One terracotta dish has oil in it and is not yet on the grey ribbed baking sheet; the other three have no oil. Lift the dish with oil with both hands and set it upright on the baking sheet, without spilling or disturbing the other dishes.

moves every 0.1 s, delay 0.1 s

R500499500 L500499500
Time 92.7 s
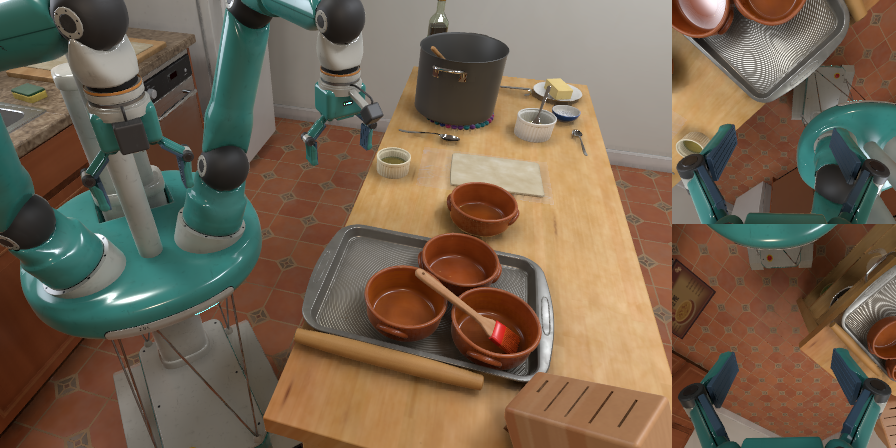C540 R438592378500600500588500548096e374560397 L504608429500600500412500452096e462560487

R500500500 L500500500
R500505500e500506500 L500505500e500506500
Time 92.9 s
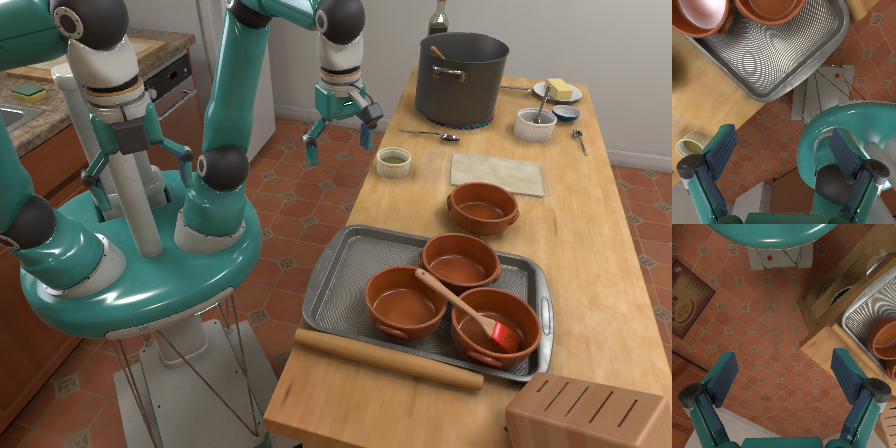C540 R439593378500600500588500548096e374560397 L504609429500600500412500452096e462560487

R500510501e500512500 L500511501e500513500
R499515501e500518500 L500515501e500518500
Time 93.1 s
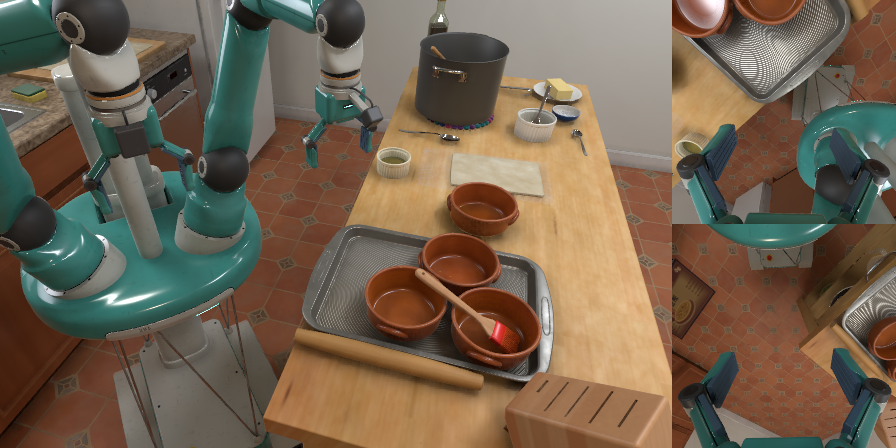C540 R439594378500600500588500548096e374561397 L504611429500600500412500452096e462560487

R500520500e499520500 L500519500e500520500
R500525500e498520500 L499524500e499521501
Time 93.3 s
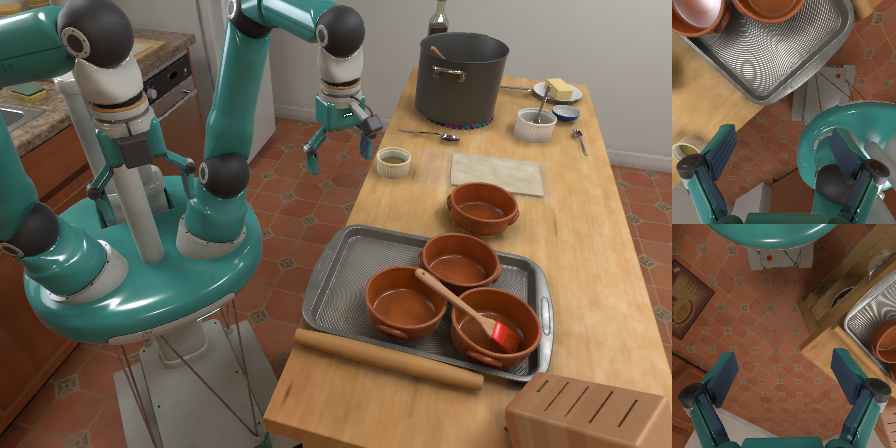C540 R438599378500600500588500548096e374565397 L504615429500600500412500452096e462564487

R500524500e498520500 L499524500e499520501
R500520500e499520500 L500520501e500520500
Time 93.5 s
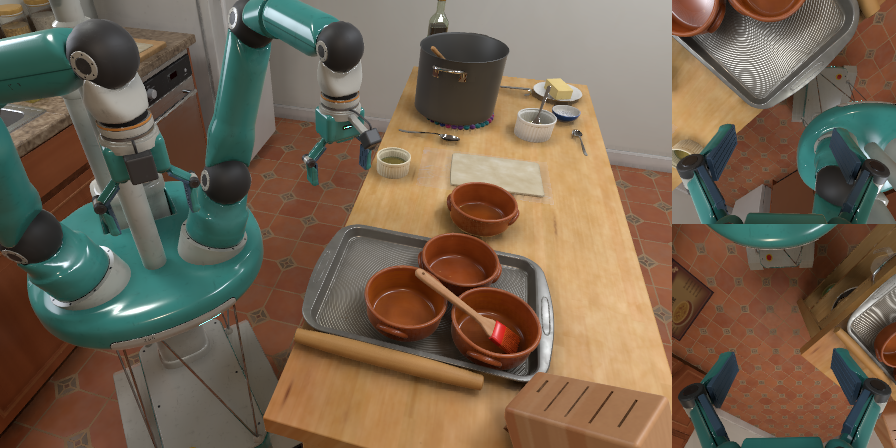C540 R439606378500600500588500548096e374572397 L504622429500600500412500452096e462571487

R499518500e499520500 L500519501e500520500
R499519501e499520500 L500519500e500520500
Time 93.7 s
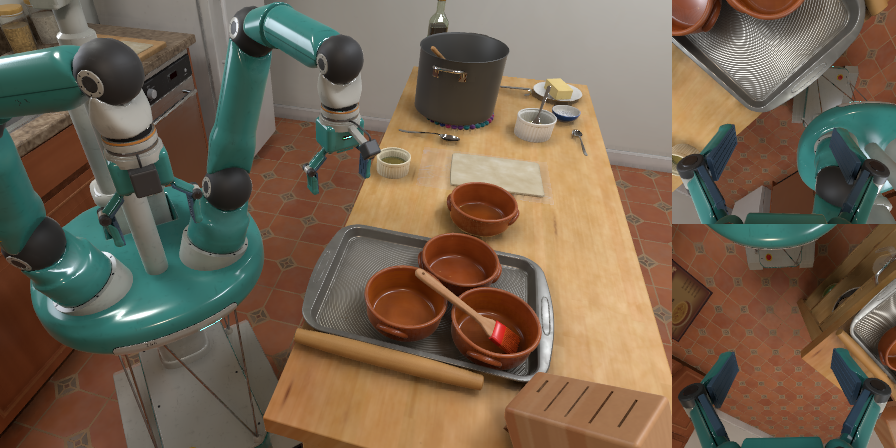C540 R438610378500600500588500548096e374576397 L504626429500600500412500452096e461576487

R500518501e500520500 L500518500e500520500
R500518500e500520500 L500518500e500520500
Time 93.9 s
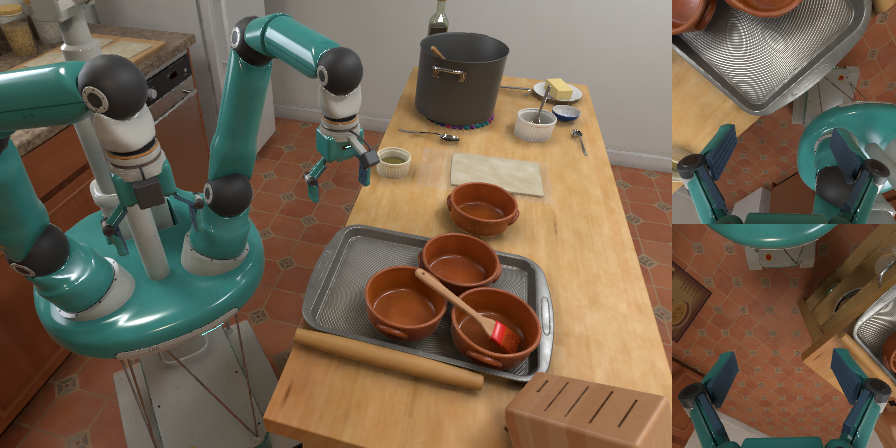C540 R438615378500600500588500548096e374580397 L504631429500600500412500452096e462580487

R500519500e500520500 L499519500e500520500
R500518500e500520500 L499519500e500520500
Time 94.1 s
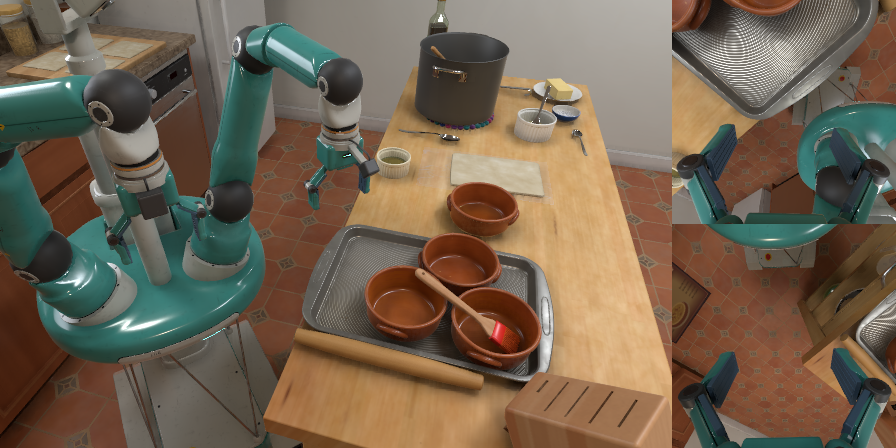C540 R438619378500600500588500548096e374585397 L504635429500600500412500452096e462584487

R500518500e500520500 L500518501e500520500
R500519501e500520500 L500518501e500520500
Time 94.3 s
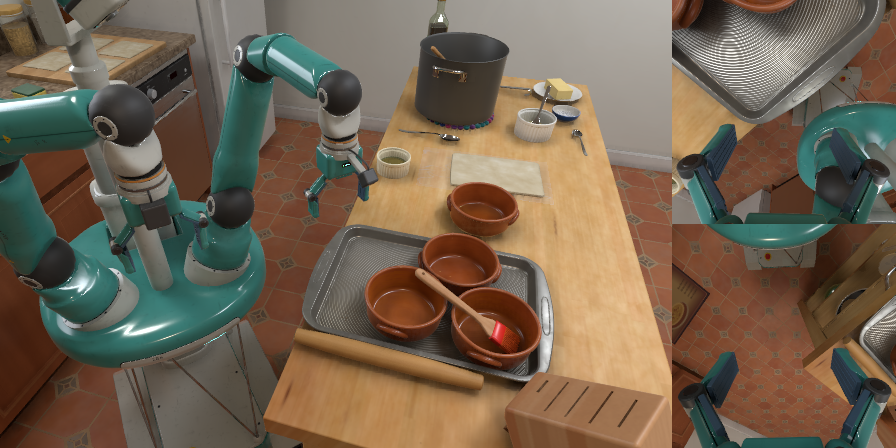C540 R438623378500600500588500548096e374589397 L504639429500600500412500452096e462589487

R500520501e499520500 L500519500e500520500
R500518500e500520500 L500518500e500520500
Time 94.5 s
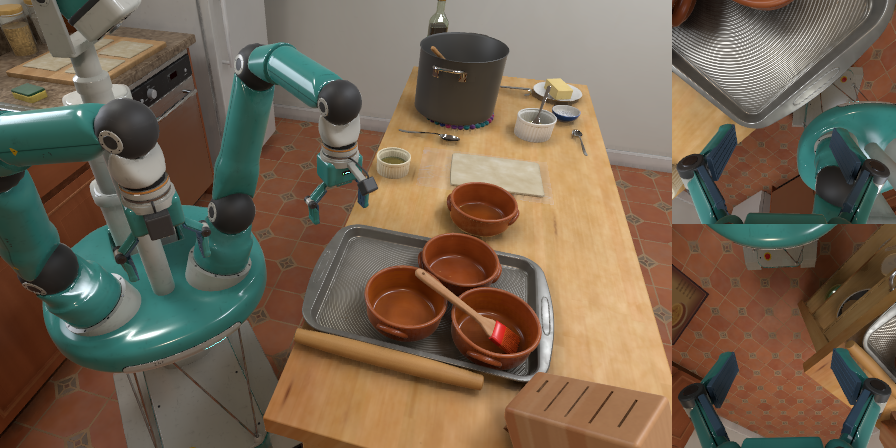C540 R439628378500600500588500548096e374594397 L504644429500600500412500452096e462593487

R499518500e500520500 L500519500e500520500
R499519500e500520500 L500519500e500520500
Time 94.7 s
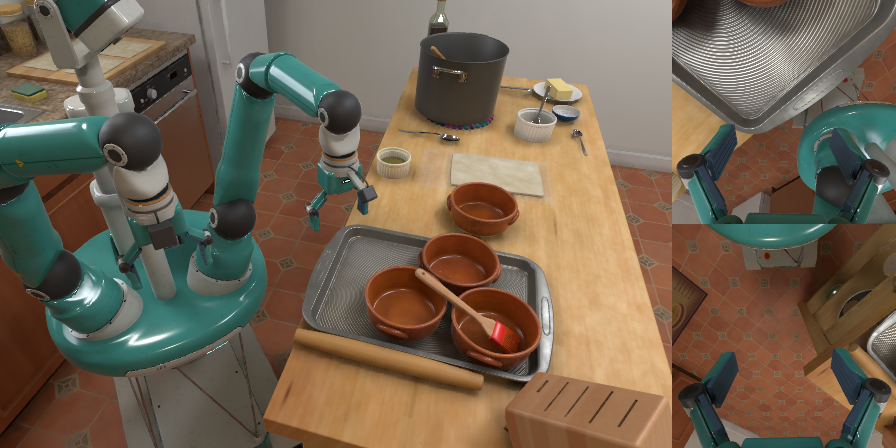C540 R439631378500600500588500548096e374596397 L504647429500600500412500452096e462595487

R500518500e500520500 L500518501e500520500
R500515500e502520500 L500515501e500520500
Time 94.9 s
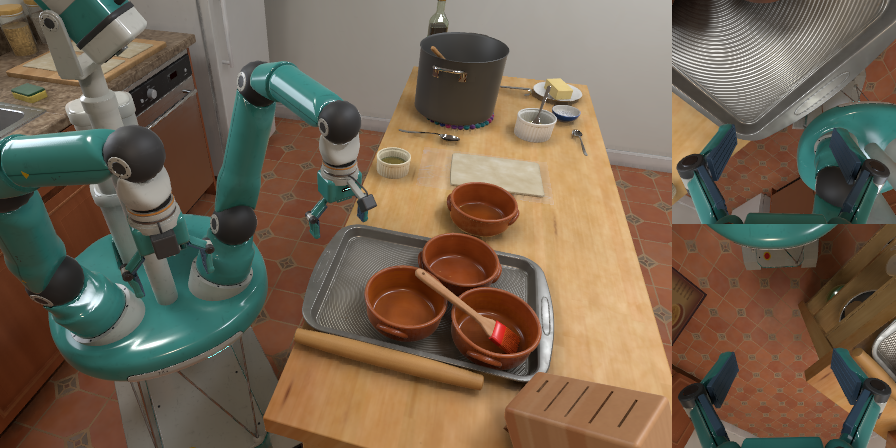C540 R438636378500600500588500548096e374600397 L504652429500600500412500452096e462600487

R500510501e503518500 L499510500e500517500
Re502510500 L499504500e500509500
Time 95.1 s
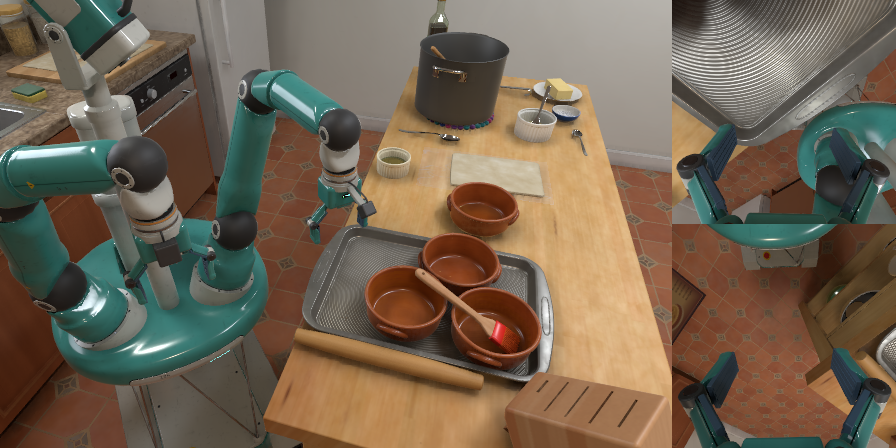C540 R438639378500600500588500548096e374607397 L504655429500600500412500452096e462606487

hold
hold
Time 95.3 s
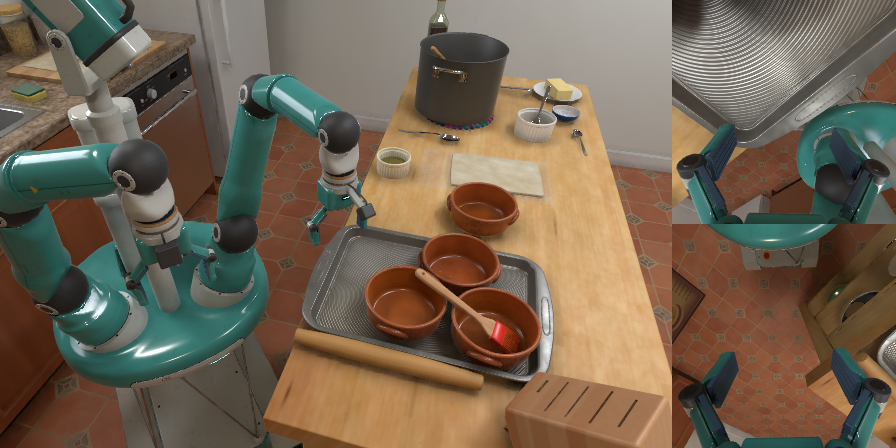C540 R438639378500600500588500548096e375607397 L504655429500600500412500452096e462607487

R500500500
L500499500
R500499500500500500460 L500499500500499500460
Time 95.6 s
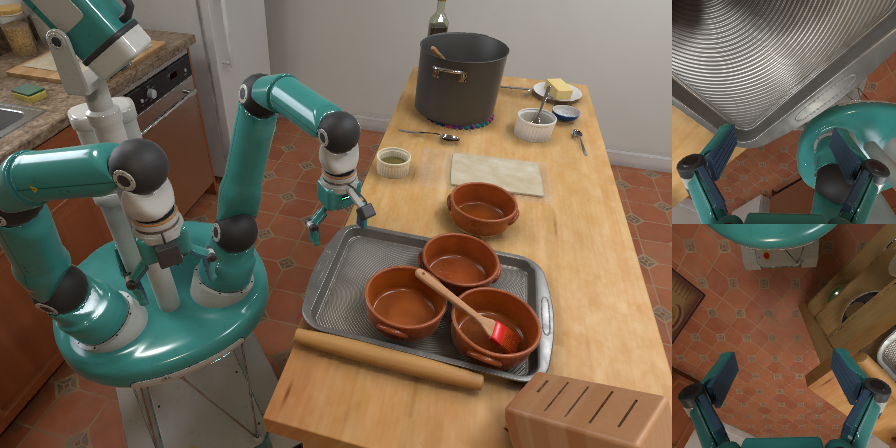C540 R438639378500600500588500548096e374607397 L504655429500600500412500452096e462607487

R500499500500503500460 L500499500500484500460
R500500501500506500460 L500499500500464500460
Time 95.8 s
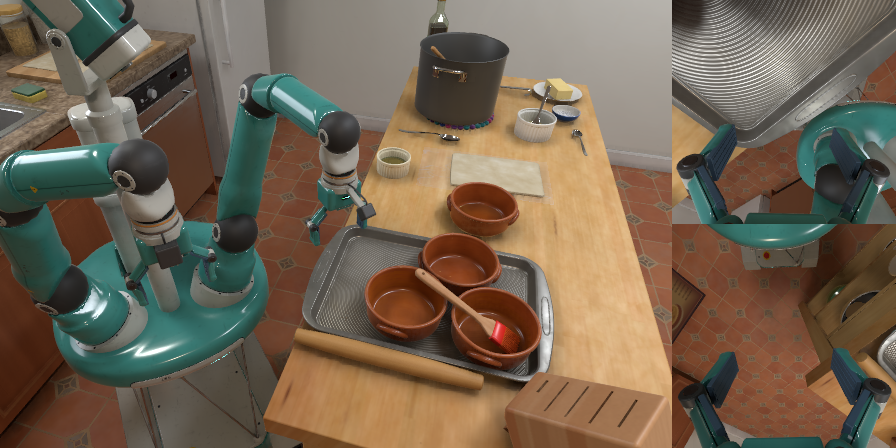C540 R438639378500600500588500548095e375607397 L504655429500600500413500451096e462607487

R499501501500508500460 L500499500500452500500
R499501502500510500470 L500499501500447500460
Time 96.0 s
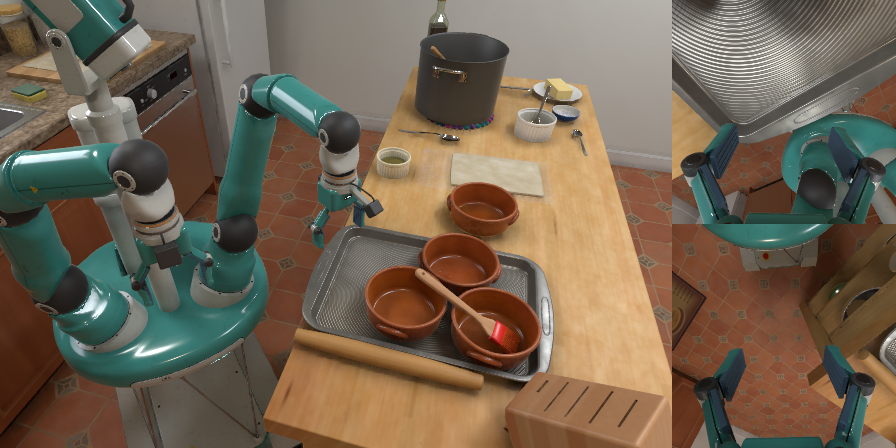C540 R439640378500600500590500543070e374607397 L504655429500600500435500424083e462607487

R499501502500511500500 L500499501500446500460
R499502503500511500500 L500499500500446500466
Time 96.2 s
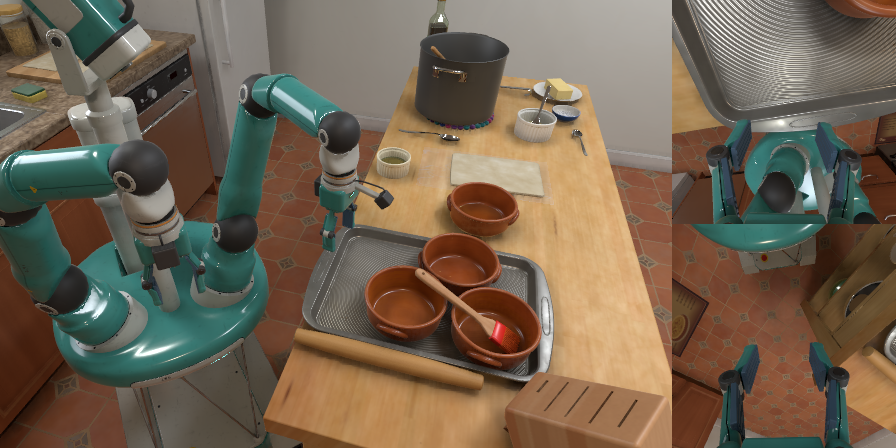C540 R438640378500600500594500535047e374607397 L504655429500600500471500404057e462607487

R499502503500512500500 L499499500500445500500
R499503503500514500500 L500499500500446500500
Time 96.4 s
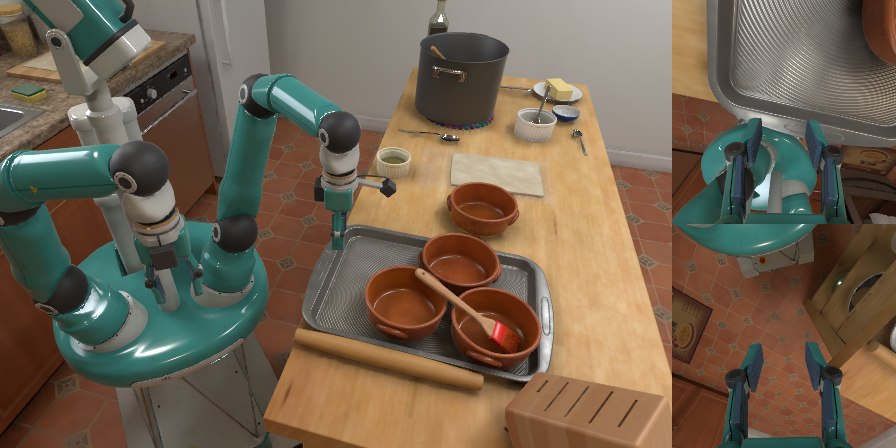C540 R438641379500600500596500527047e373607397 L504655429500600500511500401036e462607487

R499503504500514500500 L503499502499458500500
R499503504500514500500 L506498503498472499500
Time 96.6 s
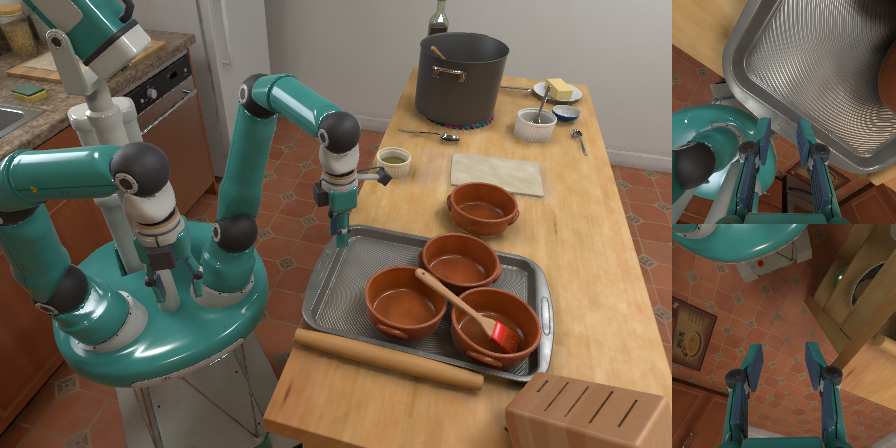C540 R438642379500600500599500516047e372607398 L504655429500600500548500412029e462607487

R499504505500515500500 L512496506497480499500
R499504505500516500500 L519494508497482499500
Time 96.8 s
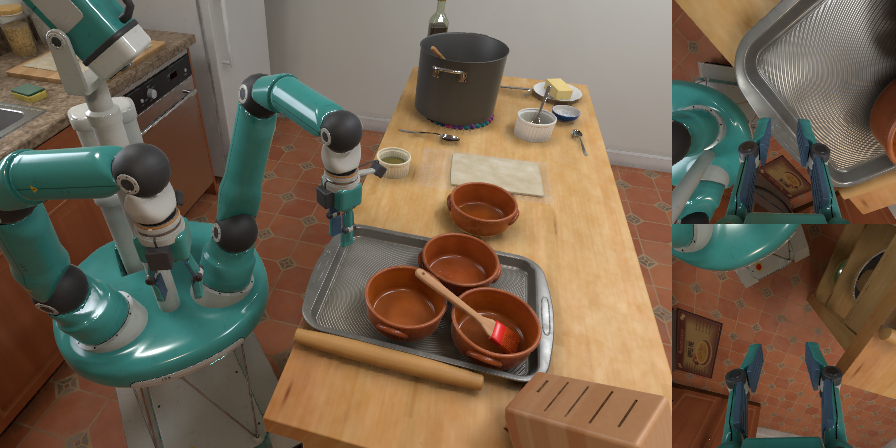C540 R438642380500600500600500508047e372606398 L505655430500600499560499420029e461607487

R499504504500516500500 L526493511497482499500
R499504504500516500500 L531493514498482499500
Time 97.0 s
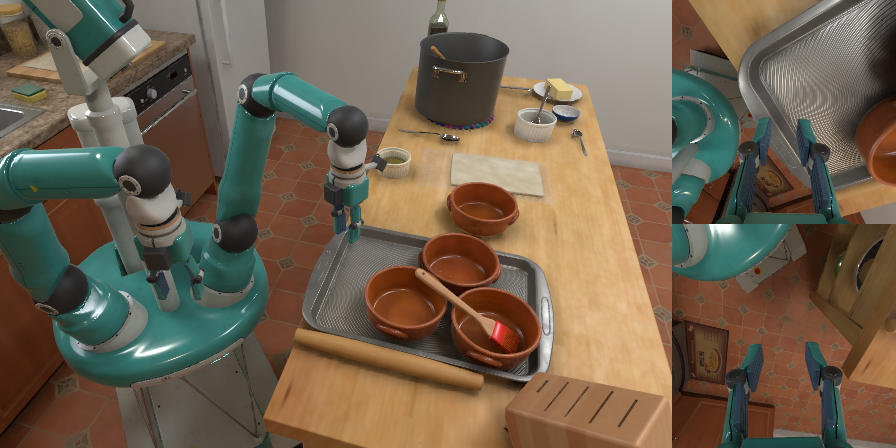C540 R438644381500600500600500493047e371606398 L510654432501600496573496432029e461606486

R499504504500516500500 L535493516498482499500
R499504505500516500500 L538493517498482499500
